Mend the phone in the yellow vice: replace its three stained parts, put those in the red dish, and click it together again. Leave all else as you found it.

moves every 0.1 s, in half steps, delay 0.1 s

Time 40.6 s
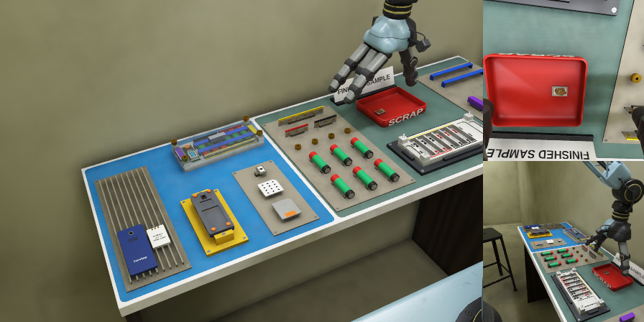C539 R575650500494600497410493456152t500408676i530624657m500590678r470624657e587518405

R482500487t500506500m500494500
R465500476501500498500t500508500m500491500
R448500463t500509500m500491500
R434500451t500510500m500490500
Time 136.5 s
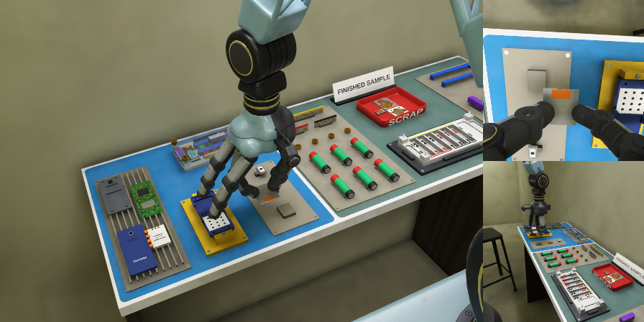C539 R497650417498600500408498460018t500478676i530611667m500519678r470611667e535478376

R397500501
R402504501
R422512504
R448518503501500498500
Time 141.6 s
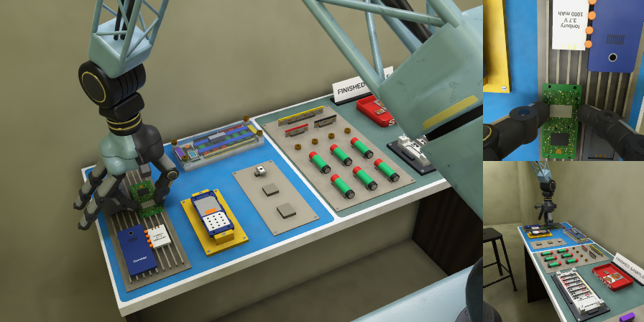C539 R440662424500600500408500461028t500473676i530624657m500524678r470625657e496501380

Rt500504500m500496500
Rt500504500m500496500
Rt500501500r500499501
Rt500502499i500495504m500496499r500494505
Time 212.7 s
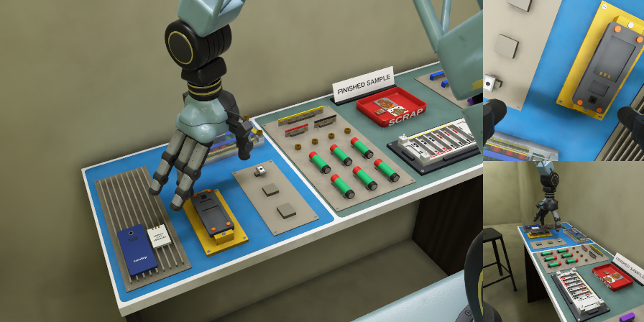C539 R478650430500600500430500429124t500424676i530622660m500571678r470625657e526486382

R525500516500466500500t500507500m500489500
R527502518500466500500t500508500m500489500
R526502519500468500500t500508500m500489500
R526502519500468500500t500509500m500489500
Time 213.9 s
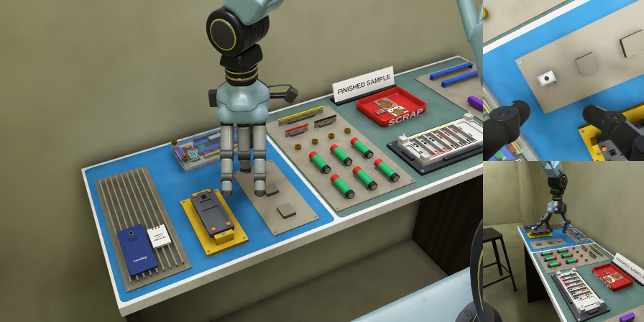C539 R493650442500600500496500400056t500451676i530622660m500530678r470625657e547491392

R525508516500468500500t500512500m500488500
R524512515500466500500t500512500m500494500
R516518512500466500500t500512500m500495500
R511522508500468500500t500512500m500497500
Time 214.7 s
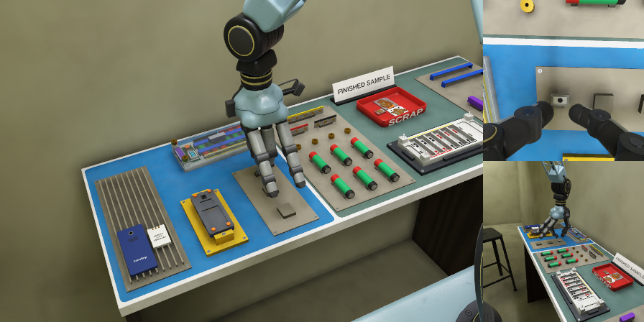C539 R499656446500600500539500408014t500478676i530622660m500516678r470625657e557499398

R498504499t500502500m500502501r500501499
R498504499t500507498i500502498m500494497r500500501
Rt500514495i500499501m500481491r500496504
Rt500501500i500505496m500503501r500501500
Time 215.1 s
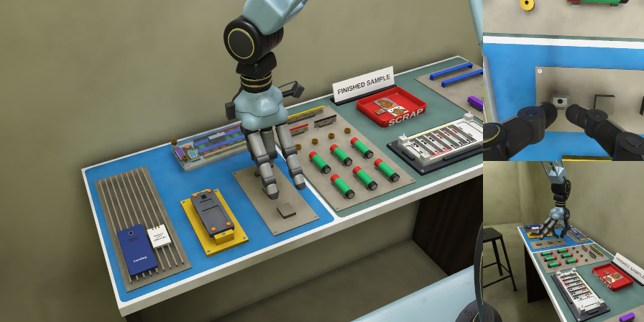C539 R499657446500600500539500408004t500483675i530620661m500509676r470624658e557499399

Rt500497502i500505496r500502498
hold
R500502500500498500500i500502498
R500508500r500503497
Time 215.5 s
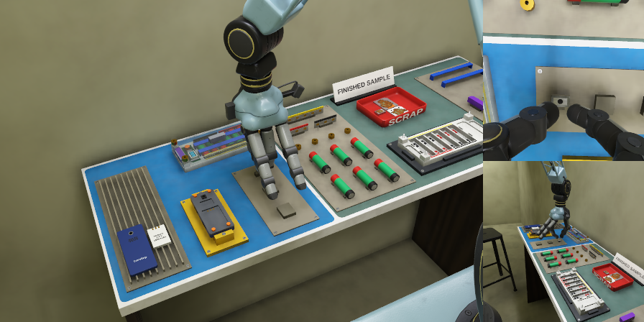C539 R499657446500600500539500408009t500483676i530624658m500515678r470622660e557499399

R500514500501498498500
R500514500501498498500
R500512500t500502500m500499500r500503497
R502508501t500505500m500495500
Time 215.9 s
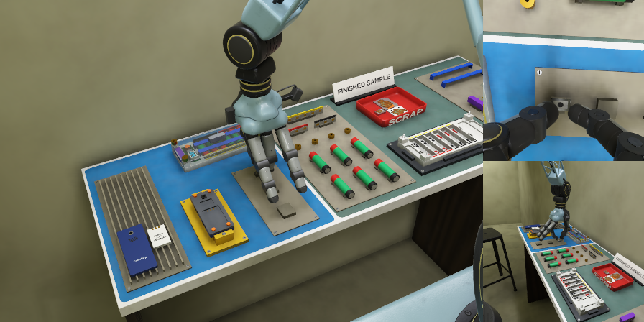C539 R499660446500600500540500408010t500482676i530624657m500515678r470622660e556501400

R500506500
Rt500505500m500495500
Rt500505500m500495500
Rt500501499m500498499
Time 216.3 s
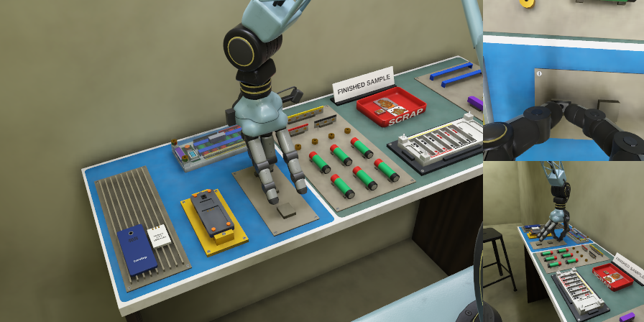C539 R499660446500600500540500408001t500487676i530624657m500511678r470621660e556501400

Rt500503498i500497503m500494497r500502498
Rt500504497i500493506m500492496r500497502
Ri500493506r500495504
Rt500505498i500492506r500495504
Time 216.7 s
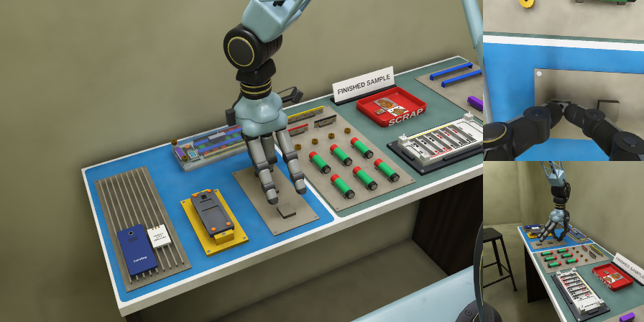C539 R499660446500600500540500408001t500486676i530620661m500511678r470616664e556501400

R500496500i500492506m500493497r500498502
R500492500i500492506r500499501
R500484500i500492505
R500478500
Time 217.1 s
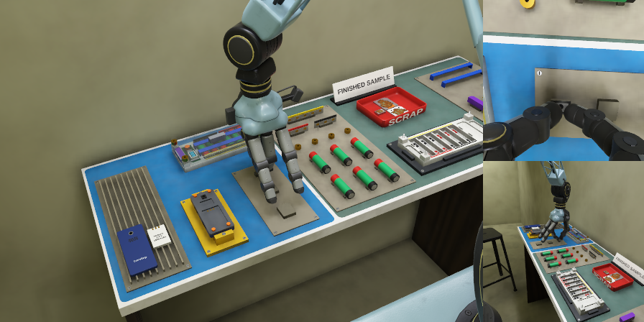C539 R499659446500600500540500408001t500486676i530611668m500511678r470612667e556501400

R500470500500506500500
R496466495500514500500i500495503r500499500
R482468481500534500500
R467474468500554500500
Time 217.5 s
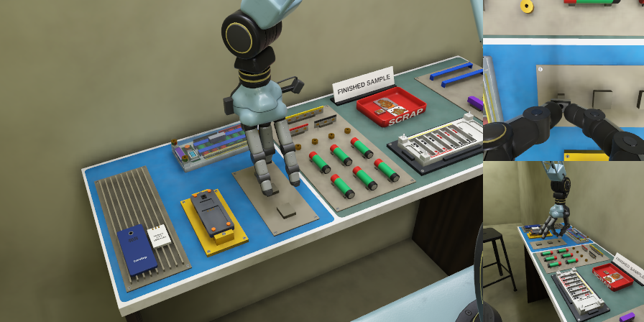C539 R498653445500600500529500404001t500486676i530603672m500511678r470607671e555495396

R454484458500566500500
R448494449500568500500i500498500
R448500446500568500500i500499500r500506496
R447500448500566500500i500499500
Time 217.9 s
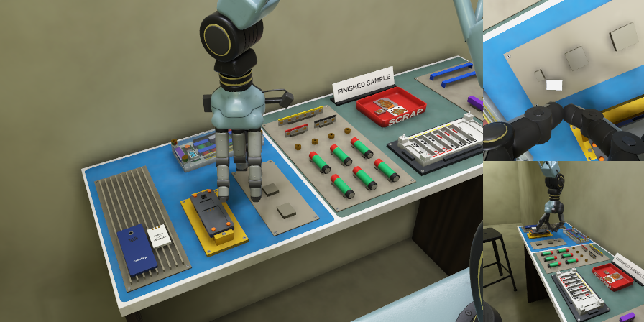C539 R489651436500600500487500401000t500488675i530601673m500508677r470604672e545490391

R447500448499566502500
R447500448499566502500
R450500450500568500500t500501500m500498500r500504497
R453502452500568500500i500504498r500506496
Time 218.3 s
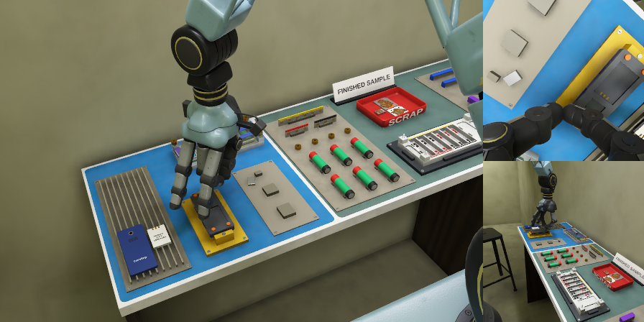C539 R478651425500600500442500419000t500488675i530600673m500508677r470607671e530486384

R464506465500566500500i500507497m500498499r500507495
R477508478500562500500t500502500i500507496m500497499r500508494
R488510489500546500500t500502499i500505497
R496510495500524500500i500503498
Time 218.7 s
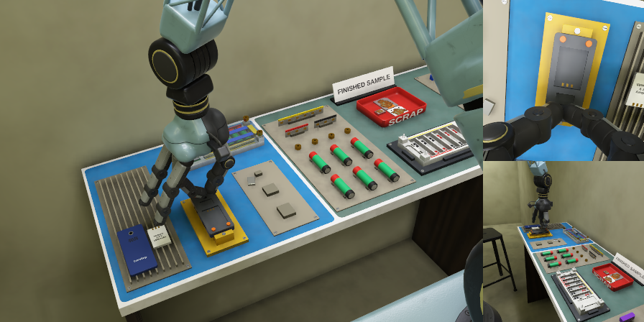C539 R471652419500600500411500454000t500488676i530607670m500508677r470612668e518485377

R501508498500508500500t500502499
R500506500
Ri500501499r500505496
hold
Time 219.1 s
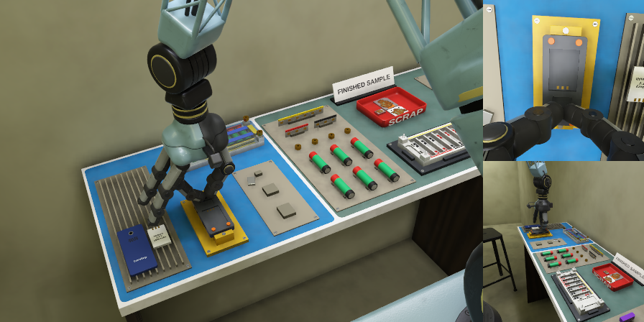C539 R471654419500600500408501460000t500488675i530609669m500508677r470612668e515485377

hold
R506488505500476500500i500502499m500498499r500505496
R515480514500452500500t500499500i500507495m500501500r500505496e537492508
R534482531500440500500t500496500i500512491m500505500r500512490e554496521
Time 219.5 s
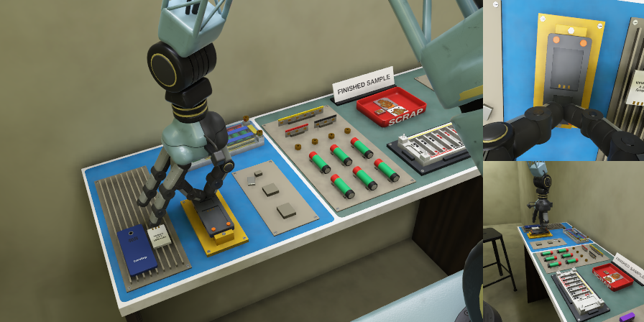C539 R471652419500600500414501450000t500488675i530611667m500509677r470613667e516485377

R551492546500438500500t500495501i500512490m500506501e566506532
R564498561500440500500e579512542
R571500568500440500500e585518544
R571510568500440500500i500502499m500501500r500503497e581526546
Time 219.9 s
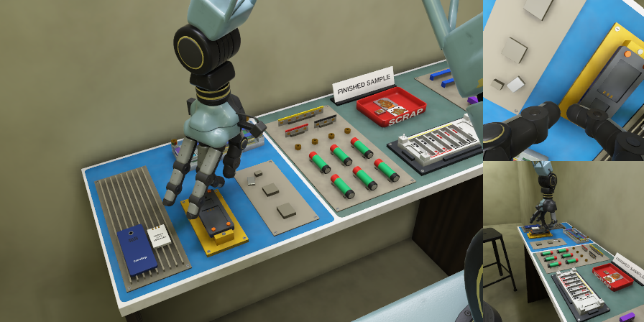C539 R482651429500600501444501417007t500484676i530623657m500514678r470622659e529486383

R564522558500440500500t500499500r500503497e571534546
R540532540500440500500e550536540
R518534519500442500500
R504530505500454500500
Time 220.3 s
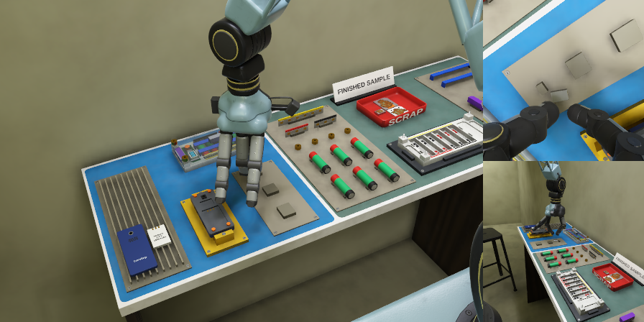C539 R493655440500600500485500401008t500483676i530625657m500515678r470622659e544492392

R502520501500470500500
R501512498500486500500
hold
R500502500
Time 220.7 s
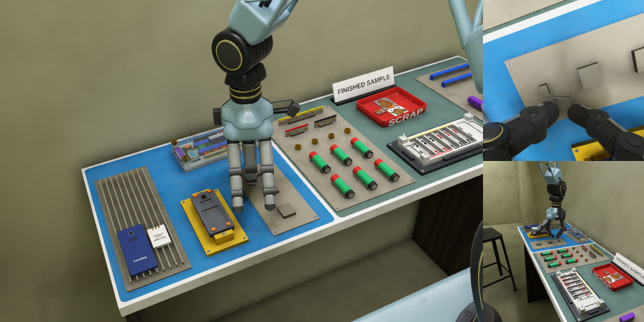C539 R494659440500600499504499400009t500483676i530625657m500515678r470622659e547497396

R500500500
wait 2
R498506499498502499500
R497514498
R497516500498502499500
